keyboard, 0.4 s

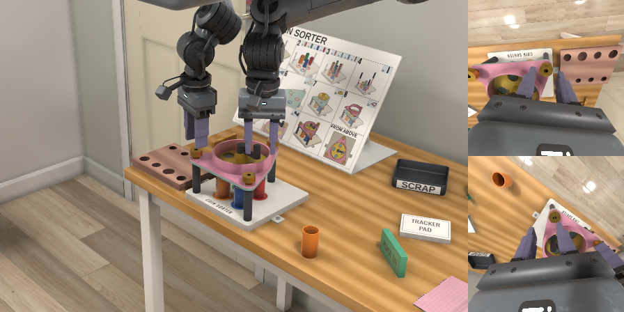R 66 593 1245, 0 100 0, -100 0 3, 40. L -76 630 1364, 0 100 0, -49 0 87, 40. Base. Camera 770, 1 44 90, 100 -2 0

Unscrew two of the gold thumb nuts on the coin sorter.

R> a18 f34 s2 q2
